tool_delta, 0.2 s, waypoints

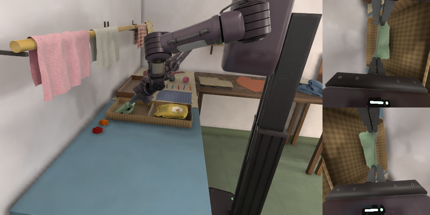R -124 451 1196, -75 66 -6, -66 -74 11, 5. L -142 450 1086, -69 66 29, 66 74 -11, 2. Base. Camera 547, 2 40 91, 100 -6 0

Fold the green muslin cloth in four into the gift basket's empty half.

R499500500500500500502 L500500500500499500499 B500500500
